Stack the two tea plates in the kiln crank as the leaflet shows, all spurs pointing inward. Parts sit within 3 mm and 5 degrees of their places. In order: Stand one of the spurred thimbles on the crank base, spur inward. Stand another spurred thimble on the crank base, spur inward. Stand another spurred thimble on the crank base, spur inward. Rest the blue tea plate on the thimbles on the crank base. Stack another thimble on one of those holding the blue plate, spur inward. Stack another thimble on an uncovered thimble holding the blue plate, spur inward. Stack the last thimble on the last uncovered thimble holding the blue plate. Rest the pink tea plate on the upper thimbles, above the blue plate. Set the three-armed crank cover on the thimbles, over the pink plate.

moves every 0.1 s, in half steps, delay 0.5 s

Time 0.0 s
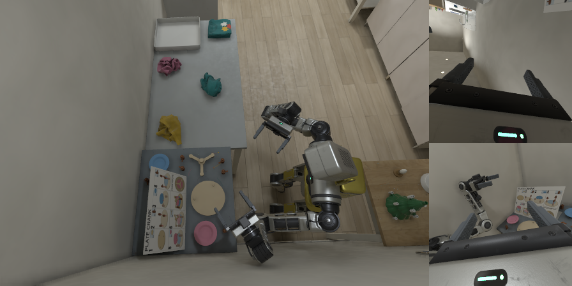C568 R549728340438507422423511562110e573788414 L506723281445507583417497445110e548785261

hold
R503504509500502500500 L499496504502498502500
R504512523502504498494 L496490511505496507500
R510526546507508497500 L492480523509494516500
R514540568509512495495 L486470532512490522500
R518548584509516494500 L489462539516486527500
R518550591510518492494e570542539 L493460539517486529500
R520552593510518492500e569544524 L498458534519486532500
R518552595512518492495e566548516 L503460531519486532500
R520554595512518492500e562546505 L513460529519488532500
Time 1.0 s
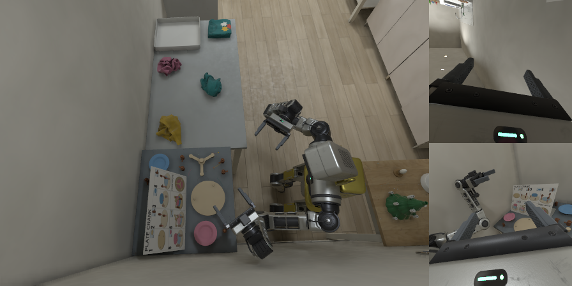C568 R551732347435510425426510566099e577790418 L505720284442498581419493442110e548787264

R522554595510518490495e563546501 L520460526519488532500
R520554595508518489500e571542502 L525462521519488532500e524526535
R519554597510518490495e588534507 L531462518519490532500e521534510
R519554597510518490500e602528508 L536464515521490532500e519538493
R522554595508518489495e605522504 L543466512521490532500e519536495
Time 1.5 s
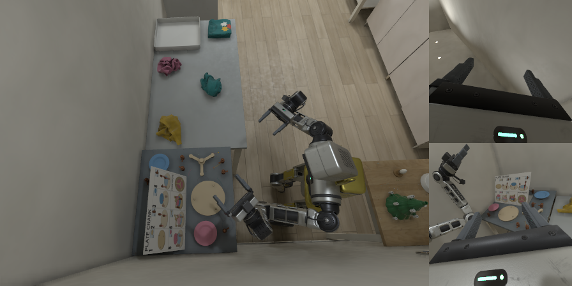C568 R556746372425521438438508578088e596802426 L504709293436469570431483430110e552793276

R521554597508518489500e592518496 L550470507521492530500e521532498
R521552597508518489495e581512492 L555472502523492530500e520530500
R522552595508520489500e577508489 L557474498523492530500e523526510
R522554595508520489495e565504489 L560476494523492530500e524524514
R521554597506518489500e563498489 L565478491525492529500e523522510
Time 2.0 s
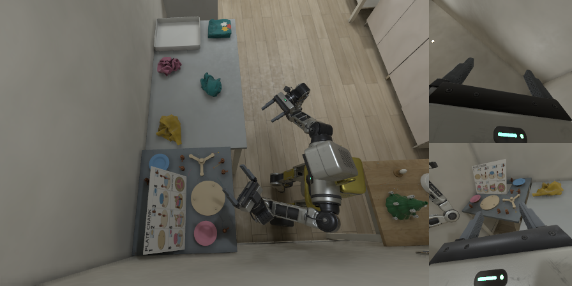C568 R562760397418533453452507588073e617812427 L512699299444439556445478420110e558800282

R521554597506518487495e556496492 L568484486525494529500e523522508
R524552596506518487500e538496492 L570488482526494527500e523520508
R524552596506518489495 L571492478526494527500e520520503
R522552595504520489500 L574494474528494527500e518518499
R522554593504520487495 L572498472528494525500
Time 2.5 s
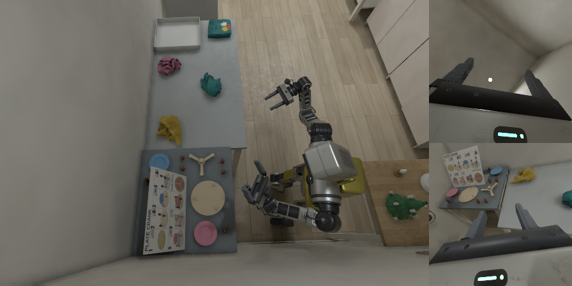C568 R568774423415544470468504595063e639816425 L528692298461415536458482411110e563808284

R524552592504518487500 L573504468530492526500
R523548587504516489500 L573508464530494526500
R518538572504514491500 L572512462530494524500
R511526551503510492500 L572516460531494522500
R507516528503506496500 L570520460531496522500e515510507
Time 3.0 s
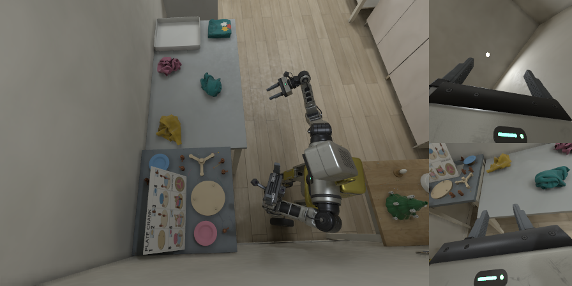C568 R574789449417554486485502599048e648815422 L547689293482402511466495406110e569813286

R502506511500504498500 L568520461529496521500e511508508
L555518467524496516500
L539514476518496511500
L522508488511498508500
R500500500 L509502495
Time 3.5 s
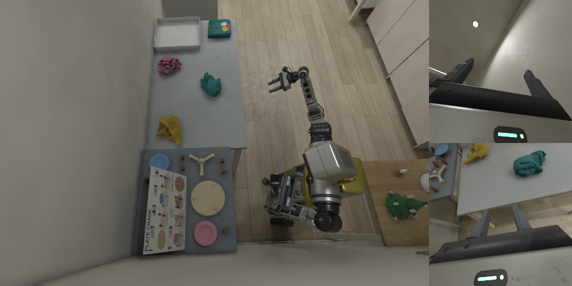C568 R579799468421561497497500600048e651813424 L566692283503402483471516406110e573817285

hold
hold
hold
B504500499
B515500497
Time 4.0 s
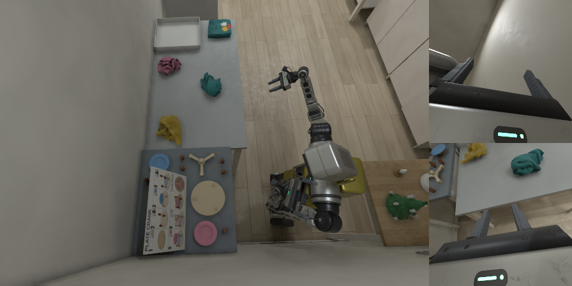C568 R579799469421562498498500600048e651813424 L577696276515407467471528409110e575819286

B529500494
B543500491
B553499489
B559499488
B560499488
B557500488
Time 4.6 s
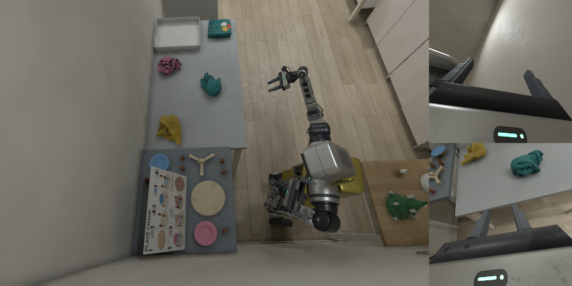C568 R576799469421561499499500600048e649813424 L574696277516407467470528409110e572819287

B551500489
B541500491
B528499494
B513500497
B502500503
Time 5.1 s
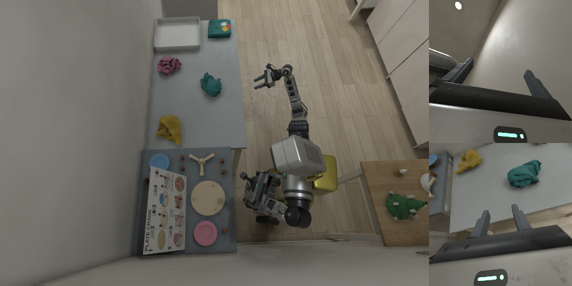C568 R553799476421562502503500600048e626813427 L542696283514407466466528410110e544819293

B499500511
B500500521
R496502500 B501500531
B501500540
B501500549
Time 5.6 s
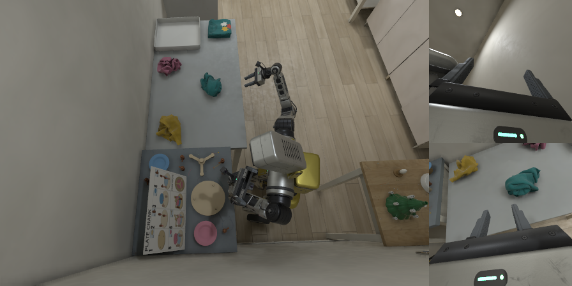C568 R540800480422562504505500600048e610813429 L525696288513407466464528411110e524819297

R498500500 L500500498 B502500557
B502500564
B502500569
B502500574
B502500577
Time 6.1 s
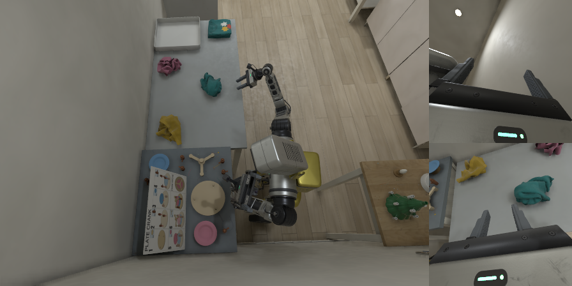C568 R524799473421562496494500600048e600813431 L530696281517407467474528408110e526819292

R498500499 B502500580
B502500581
B501500581
B501500579
B502501576
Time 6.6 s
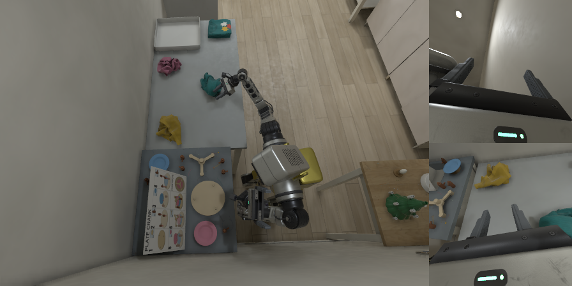C568 R487799452425562476469500595048e573813431 L541696267524407473498528404110e535819278

B502500572
B502500567
B501500561
R501500502 B501500553
B501500545
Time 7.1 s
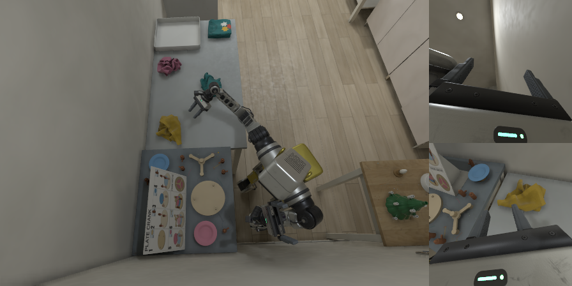C568 R452799416436562455442500582048e540813422 L559696256531407481527528408110e550819264

R502500503 B501500537
B501500528
L500500500 B500500517
R499500503 L498500501 B500500507
hold
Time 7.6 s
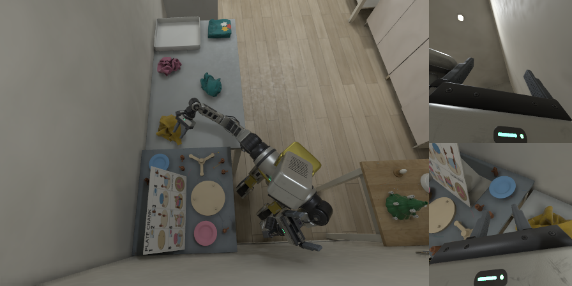C568 R433799382448562441425500566048e517813407 L574696251535407489548528417110e564819257

R501500502
hold
hold
hold
E499500
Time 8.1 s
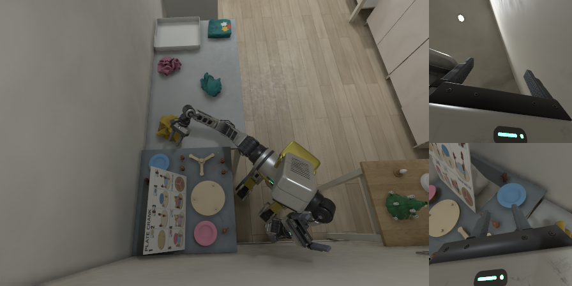C568 R429799372452562437420500561048e510813400 L579696251536407491554528420110e570819255

E485502
E457506
E422512
E393516
E377518
E377518
E393516
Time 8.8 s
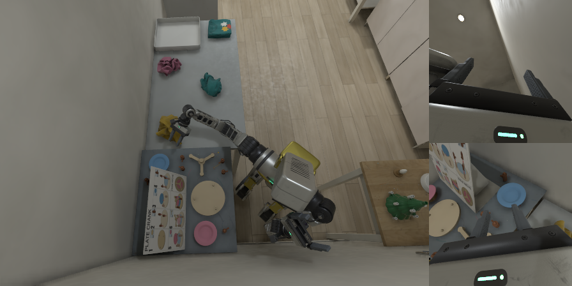C568 R429799372452562437421500561048e510813401 L579696251536407491553528420110e570819255

E424511
hold
hold
hold
hold
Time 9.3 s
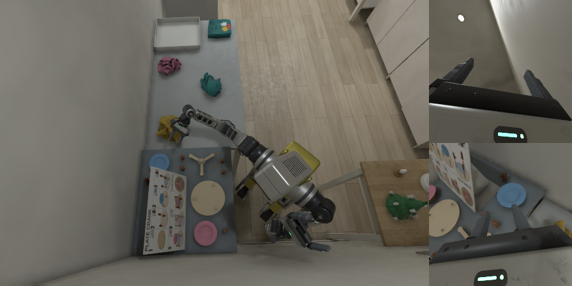C568 R429799372452562437421500561048e510813401 L579696251536407491553528420110e570819255

hold
hold
hold
R488504490
R472512480500498500500
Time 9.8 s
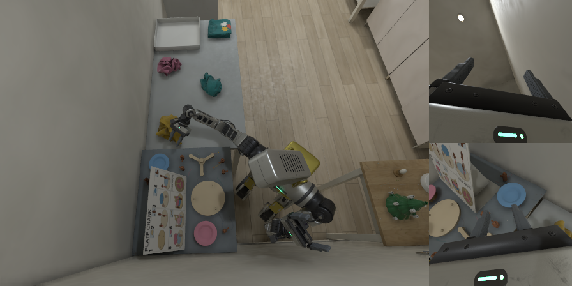C568 R429799372452562437421500561048e510813401 L579696251536407491553528420110e570819255

R452520464502496501500
R435526451502496499500
R427532442502496499500
R421534441502494501500
R419534440502494501500
R419534438501494498500e440472469
R424536436500496500500e442476461
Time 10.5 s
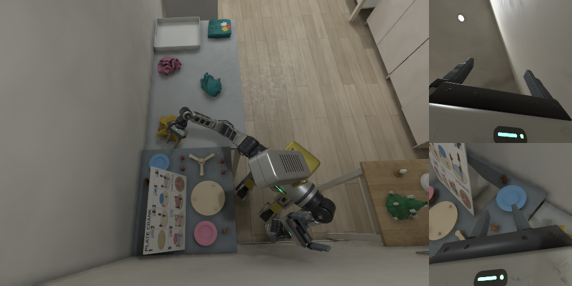C568 R424802367453562437420500559048e506812400 L579696251536407491554528420110e570819255

R431538433502496501500e448480457
R443540437
R452538439
R463540440
R471540440
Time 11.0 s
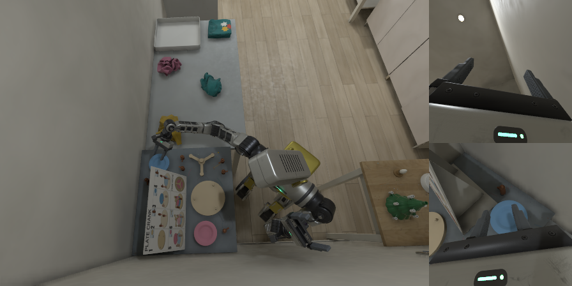C568 R403811351458564435416501555048e492804395 L579696251536407491553528420110e570819255

R478534450
R485522465
R493512481
hold
hold
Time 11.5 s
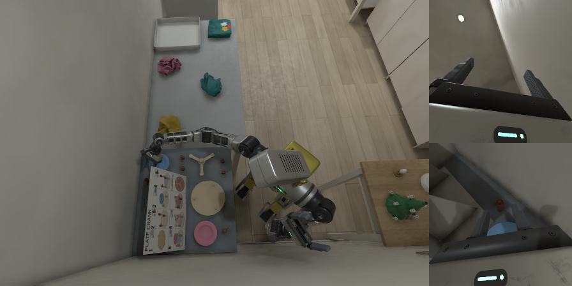C568 R388821334459564435415500553048e480801383 L579696251536407491553528420110e570819255

hold
R497510495500498500500
R492520490
R491528487
R491532489
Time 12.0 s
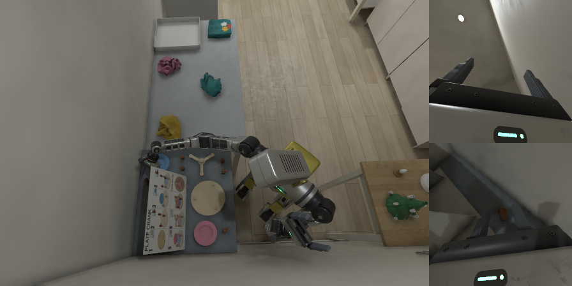C568 R385827326459564435415500553048e477802376 L579696251536407491553528420110e570819255

R494532490
R496526493
R497514495
R499504498
hold
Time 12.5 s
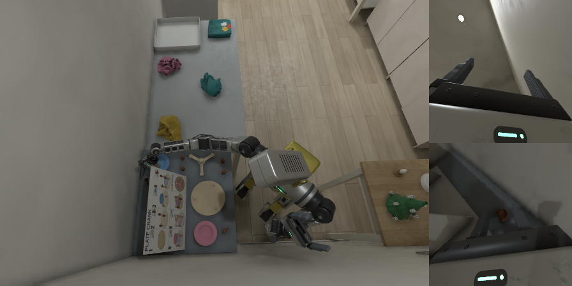C568 R384831324460564435415500552048e476802374 L579696251536407491554528420110e570819255

R500500500500500500460
R500500500500500500460
R500500500500500500467
hold
hold
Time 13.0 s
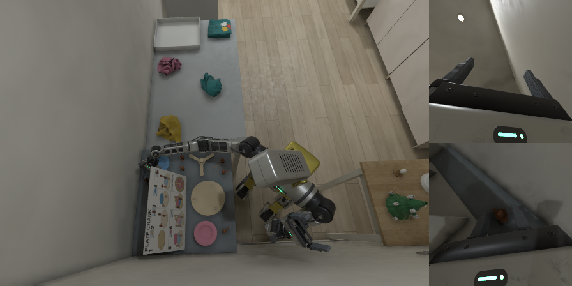C568 R383836323460564435415500552048e476803371 L579696251536407491553528420110e570819255

hold
R501486502
R502468507
R506450516e502494517
R509442527
R516444546
R519452557
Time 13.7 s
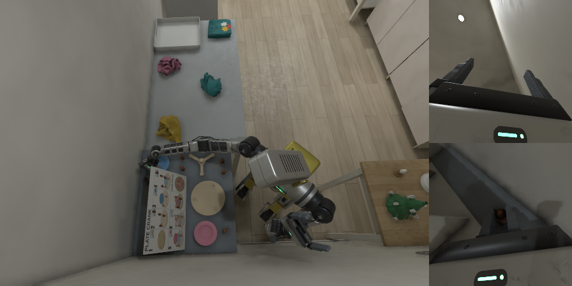C568 R383836323460564435415500552023e476803371 L579696251536407491553528420110e570819255

R517466550
R511478534
R506488516
hold
R500500500
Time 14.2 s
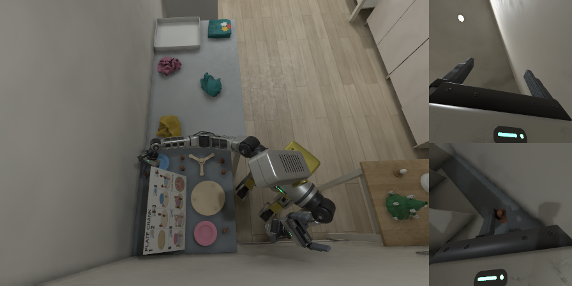C568 R385822331460564435415500553023e477800377 L579696251536407491553528420110e570819255

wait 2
B492500496
B480500488
B465501480
B453501474
R503498505 B444501469
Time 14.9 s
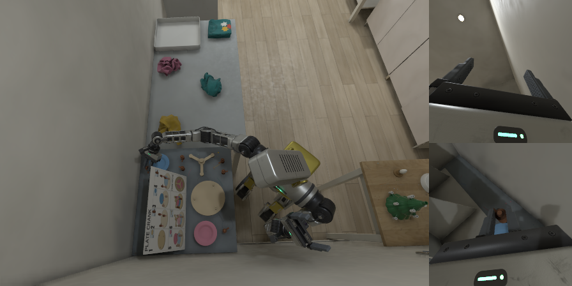C568 R388818337460564435415500552023e479799384 L579696251536407491554528420110e570819255

B440502466
B440502465
B443502467
B449501471
B459501477
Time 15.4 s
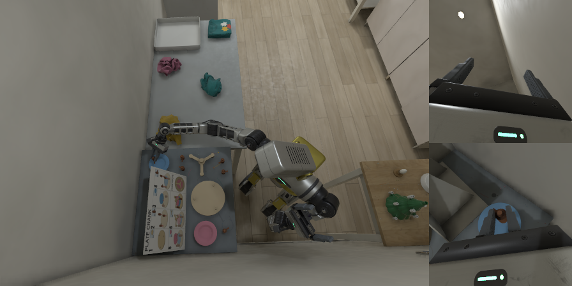C568 R398819357457564437418500557023e492799399 L585696260535407490549528418110e576819265

R498500498 B473501484
R496502494 B487501492
hold
hold
hold
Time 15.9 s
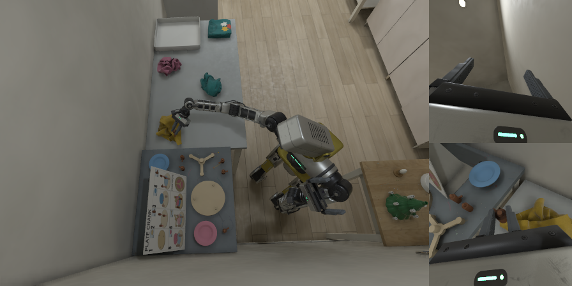C568 R427818401449564443425500567023e526799431 L601696282534407485539528412110e592819288

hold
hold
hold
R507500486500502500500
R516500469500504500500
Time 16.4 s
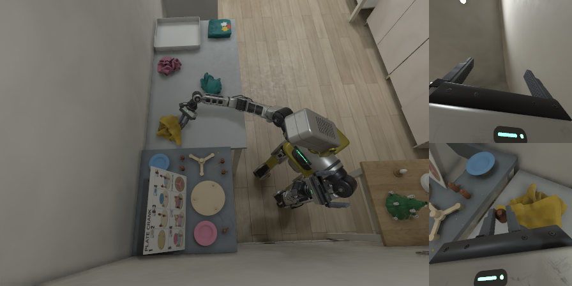C568 R435818410447564444427500569023e534799437 L604696286533407484536528411110e596819293

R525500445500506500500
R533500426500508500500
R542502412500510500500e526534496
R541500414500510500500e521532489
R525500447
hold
